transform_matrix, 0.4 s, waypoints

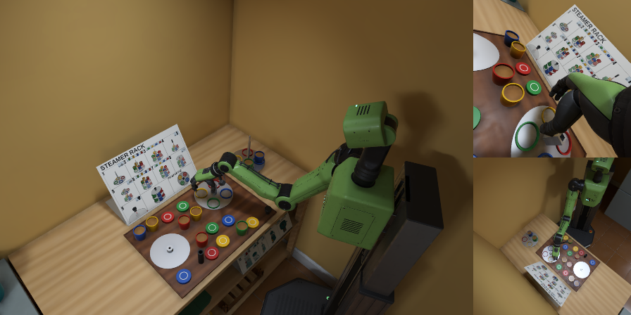R 628 -156 109, 0 -7 -100, 99 11 0, 63, tips 15 8 125, 24 86 125, 6 86 125, -10 40 66. Base. Camera 211 758 1259, 21 -70 -69, -94 -33 4
matrix: -0.108 0.994 0.004 0.628 0.991 0.108 -0.074 -0.156 -0.074 -0.004 -0.997 0.109; gripper: 0.063; thumb: 0.015 0.008 0.125; index: 0.024 0.086 0.125; middle: 0.006 0.086 0.125; ring: -0.010 0.040 0.066
base: 0.000 0.000 0.000

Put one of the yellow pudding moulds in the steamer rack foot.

matrix: -0.252 0.968 0.001 0.630 0.968 0.252 -0.005 -0.071 -0.005 0.000 -1.000 0.104; gripper: 0.064; index: 0.024 0.085 0.125; middle: 0.007 0.086 0.125; ring: -0.010 0.040 0.065
